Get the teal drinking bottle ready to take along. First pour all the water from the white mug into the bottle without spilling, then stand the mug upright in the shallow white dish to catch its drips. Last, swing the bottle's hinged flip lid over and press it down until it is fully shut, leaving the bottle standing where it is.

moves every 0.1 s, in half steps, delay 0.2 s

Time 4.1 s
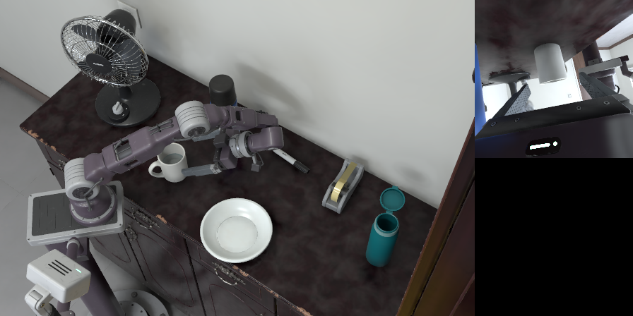C555 R442864508411542515483500401110e455798487

R452546511
R456540510
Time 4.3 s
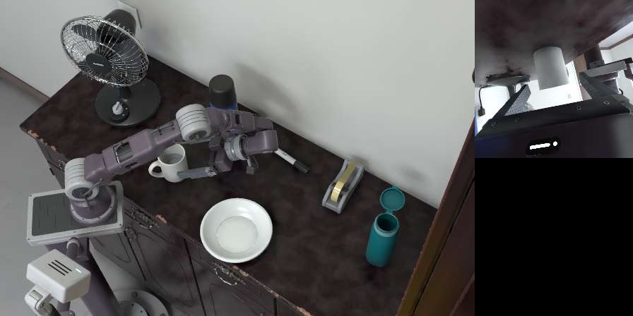C555 R438869509410542515483500401110e456798484

R462534508
R470526506
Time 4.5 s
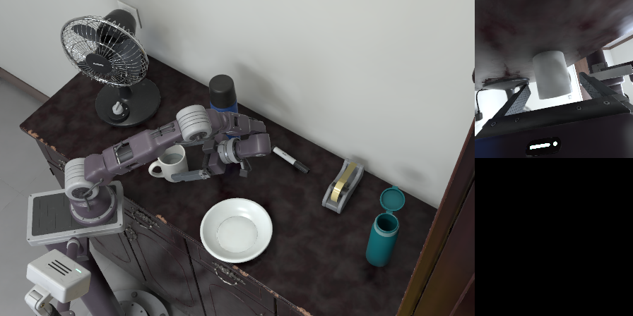C555 R433874510410542515483500401110e456799484

R476518504499500498460
R485510503500500500460
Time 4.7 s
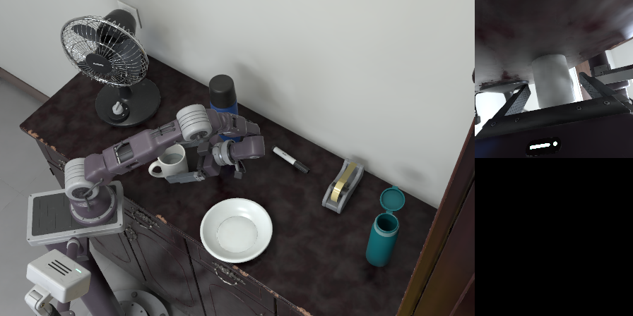C555 R430877510410542515483500401110e456799485

R491506501500500500460
R497502499500500500460
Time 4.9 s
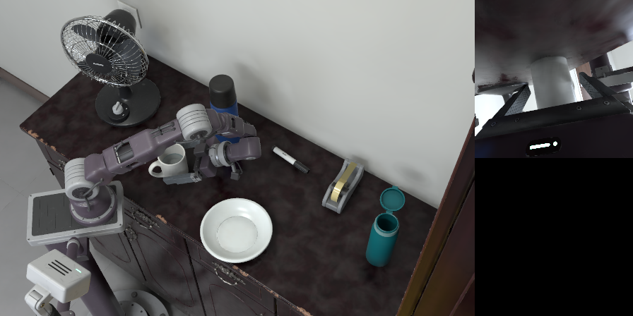C555 R427878511411542515483500401108e456799486

R499500498499500498460
R500500500500500500490
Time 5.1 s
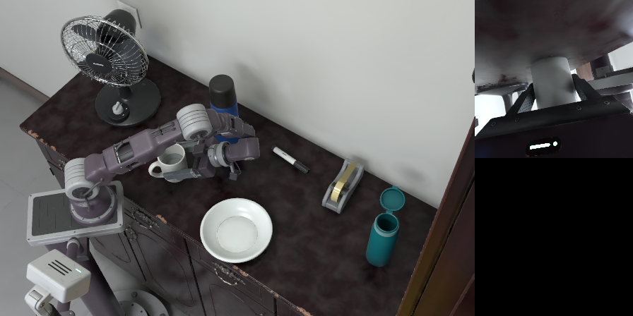C555 R427879511410542515483500401078e456799486

R500500500500500500490
R500500500500500500490
